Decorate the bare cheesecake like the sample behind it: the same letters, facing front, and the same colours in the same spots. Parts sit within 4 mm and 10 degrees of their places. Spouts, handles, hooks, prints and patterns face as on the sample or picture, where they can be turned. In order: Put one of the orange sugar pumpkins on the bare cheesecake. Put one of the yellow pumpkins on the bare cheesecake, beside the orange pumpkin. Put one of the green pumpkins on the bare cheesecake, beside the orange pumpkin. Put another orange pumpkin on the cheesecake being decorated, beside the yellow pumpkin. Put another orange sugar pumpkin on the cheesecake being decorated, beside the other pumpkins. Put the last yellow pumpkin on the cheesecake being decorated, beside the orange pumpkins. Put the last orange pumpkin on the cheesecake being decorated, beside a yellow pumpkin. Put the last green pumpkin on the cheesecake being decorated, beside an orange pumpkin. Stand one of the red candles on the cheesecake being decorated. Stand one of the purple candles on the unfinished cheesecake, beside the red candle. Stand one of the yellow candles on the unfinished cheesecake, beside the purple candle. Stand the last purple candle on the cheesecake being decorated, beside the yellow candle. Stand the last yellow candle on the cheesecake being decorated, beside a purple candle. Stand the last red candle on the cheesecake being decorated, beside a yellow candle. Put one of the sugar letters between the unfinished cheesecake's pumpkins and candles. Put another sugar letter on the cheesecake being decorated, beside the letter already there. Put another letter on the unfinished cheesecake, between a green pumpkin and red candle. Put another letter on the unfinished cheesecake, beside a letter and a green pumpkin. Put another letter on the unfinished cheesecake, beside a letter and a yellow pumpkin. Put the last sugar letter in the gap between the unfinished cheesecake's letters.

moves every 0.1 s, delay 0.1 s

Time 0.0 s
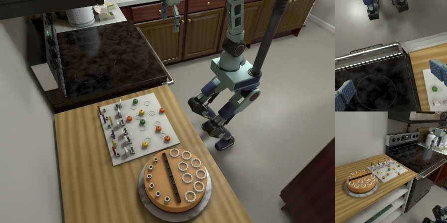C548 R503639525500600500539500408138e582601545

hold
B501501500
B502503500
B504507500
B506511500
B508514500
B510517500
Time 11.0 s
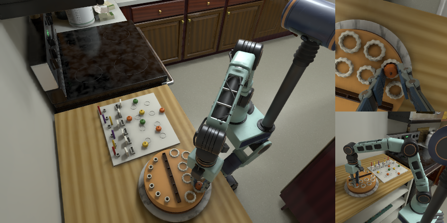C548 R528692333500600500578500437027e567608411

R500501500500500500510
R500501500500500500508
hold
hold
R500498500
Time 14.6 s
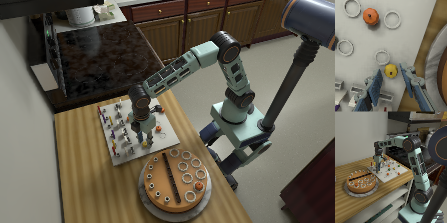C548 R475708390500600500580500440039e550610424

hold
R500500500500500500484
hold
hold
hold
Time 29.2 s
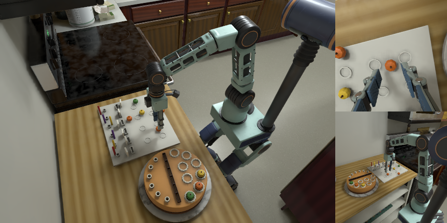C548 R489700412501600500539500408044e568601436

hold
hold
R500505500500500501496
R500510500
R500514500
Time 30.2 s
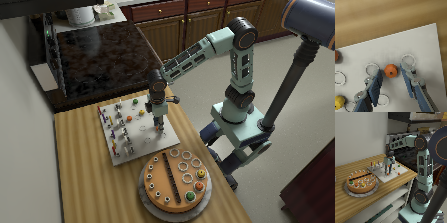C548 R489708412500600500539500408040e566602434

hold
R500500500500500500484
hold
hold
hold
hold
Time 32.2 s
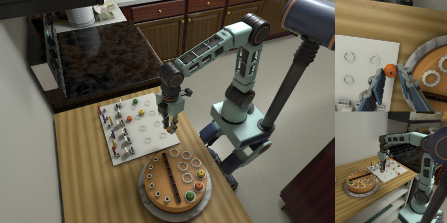C548 R504686391499600500574501433027e577599437

R537493449499476499500
R536495450499476499500
R533500454499476499500
R526505463499477500500
R516509478499482500500
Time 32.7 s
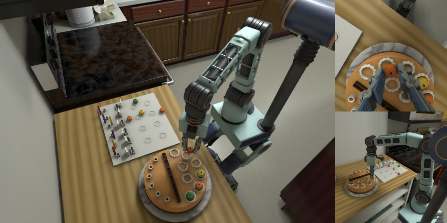C548 R523683364500600500596500473027e577600432

R507511491500488500500
R501508498500494499500
hold
R500500500
hold
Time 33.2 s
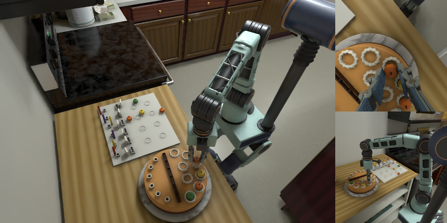C548 R528687357500600500600500493027e576600429

R500501500
R500505500
R501508500
R501509500
R500508500
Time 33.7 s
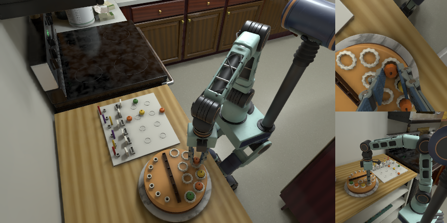C548 R528689357500600500600500493027e575600429

R500507501
R500505501
hold
R500501500
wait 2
R500501500500500500510
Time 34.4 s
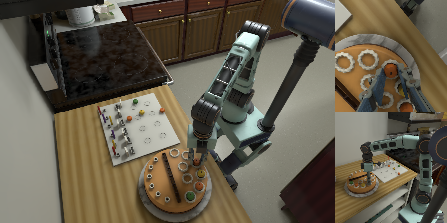C548 R528692358500600500600500493027e575601428

R500501500500500500508
hold
hold
R500496500
R500489500
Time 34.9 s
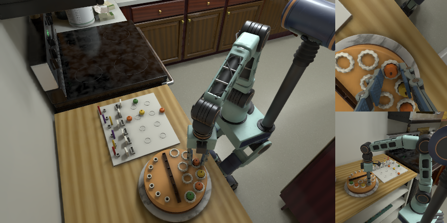C548 R528692358500600500600500492036e575601428

R499482503499501501508
R496477508500503501500
R491481521500506500500
R484493537500508499500
R479502550500509500500
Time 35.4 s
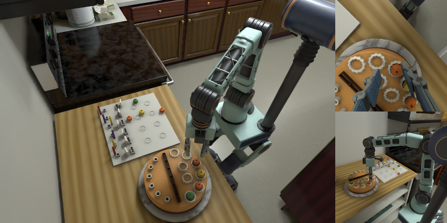C548 R525683364500600500599500486044e578600432

R477507555500509500500
R476509556500509500500
R475509556501509500500
R475509557501509500500
R476509557501509500500
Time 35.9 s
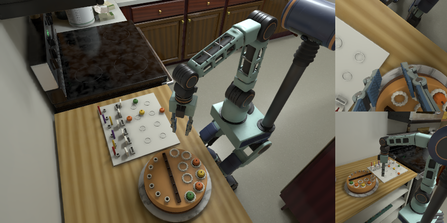C548 R513687394500600499595500470044e584598442

R476509558501510500500
R476509556501510501500
R476509556501509501500
R475509558501509500500
R477511551501509500500
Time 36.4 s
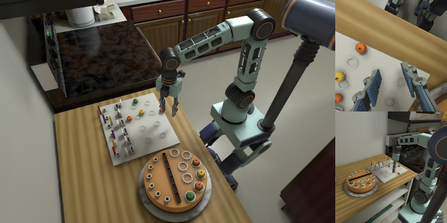C548 R500692426500600499588499453044e583598445

R481515542501509501500
R488516529501508501500
R494515515501506501500
R498511504501504500500
hold
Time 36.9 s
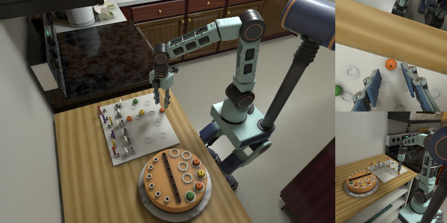C548 R493699442500600499581500441044e576599444

hold
hold
hold
R500505500500500500496
R500510500
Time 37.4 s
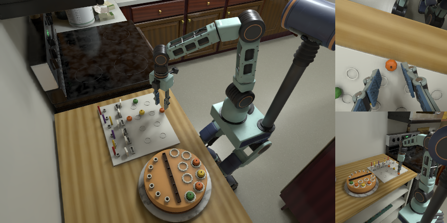C548 R493700442500600500580500441043e575599443

R500514500
R501516500
R500514500
R500511500
hold
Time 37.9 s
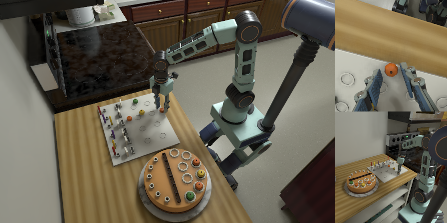C548 R493707442500600500580500440040e572599442

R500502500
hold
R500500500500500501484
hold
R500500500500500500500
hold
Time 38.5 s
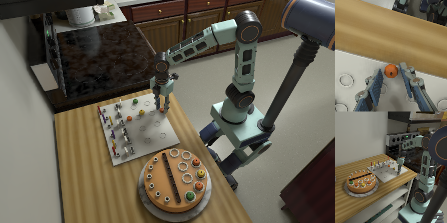C548 R493708442499600500580501441033e572599442

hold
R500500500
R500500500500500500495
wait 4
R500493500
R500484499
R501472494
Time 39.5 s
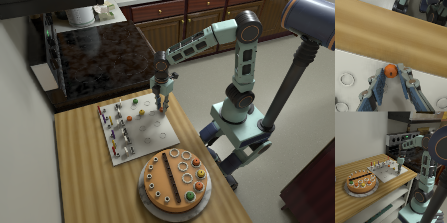C548 R493706442500600500580500440027e573599443

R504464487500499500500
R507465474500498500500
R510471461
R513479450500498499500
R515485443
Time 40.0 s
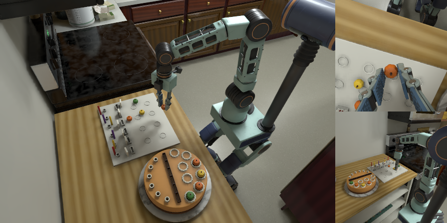C548 R496690429499600500581501442028e580598444

R515491439500498500500
R515495440499498500500
R516496440499498499500
R516496440499498499500
R515496440499498500500
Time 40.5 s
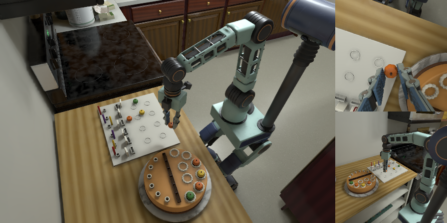C548 R505685396499600501584501445027e580598440

R515496440499498500500
R515496441499498500500e489505476
R515496440499498500500
R516496440499498500500
R515497443499498500500
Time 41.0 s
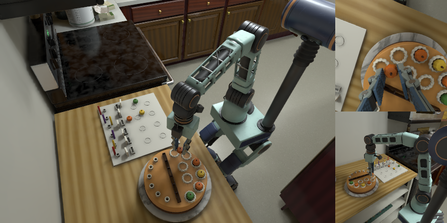C548 R513683363499600501586501448027e573601428

R513502449499498499500
R510508461499498500500
R506511476499498500500
R503511490
R500507498
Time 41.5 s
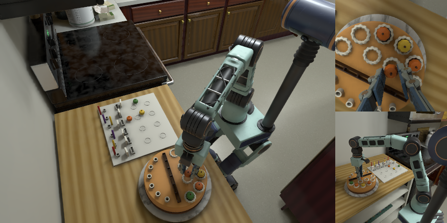C548 R518686342500600500587501451027e567606415

hold
hold
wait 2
R500504500
R500509500
R500510500
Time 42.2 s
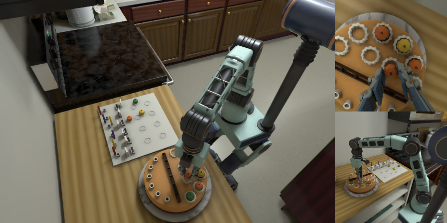C548 R518687342500600500587500451027e567606414

R500508500
R500506500
R500505500
R500503500
hold
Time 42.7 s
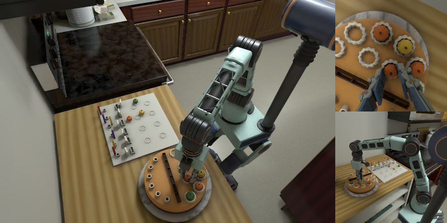C548 R518692342500600500587500451027e567607414

hold
R500502500500500500510
R500502500500500500508
hold
hold
